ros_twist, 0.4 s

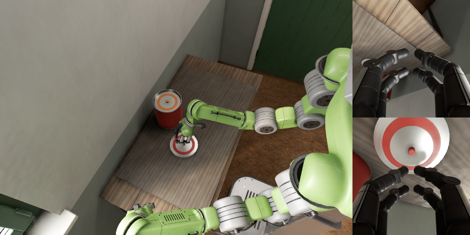R 569 14 94, 29 22 -93, -60 80 0, 8, tips 18 -12 147, 18 12 146, -18 11 147, -18 -12 147. L 520 421 245, 25 -28 -93, 75 67 0, 8, tips 18 12 146, 18 -12 147, -18 -11 146, -18 11 146. Base. Camera 281 491 1167, 29 -46 -84, -90 -44 -6

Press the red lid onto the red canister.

right_twist: {linear: {x: -0.005, y: 0.004, z: -0.044}, angular: {x: 0.00, y: 0.00, z: 0.00}}
right_gripper: {position: 0.008}
right_thumb: {thumb_x: 0.000, thumb_y: 0.000, thumb_z: 0.000}
right_index: {index_x: 0.000, index_y: 0.000, index_z: 0.000}
right_middle: {middle_x: 0.000, middle_y: 0.000, middle_z: 0.000}
right_ring: {ring_x: 0.000, ring_y: 0.000, ring_z: 0.000}
left_twist: {linear: {x: 0.000, y: 0.000, z: 0.000}, angular: {x: 0.00, y: 0.00, z: 0.00}}
left_gripper: {position: 0.008}
left_thumb: {thumb_x: 0.000, thumb_y: 0.000, thumb_z: 0.000}
left_index: {index_x: 0.000, index_y: 0.000, index_z: 0.000}
left_middle: {middle_x: 0.000, middle_y: 0.000, middle_z: 0.000}
left_ring: {ring_x: 0.000, ring_y: 0.000, ring_z: 0.000}
cmd_vel: {linear: {x: 0.000, y: 0.000}, angular: {z: 0.000}}
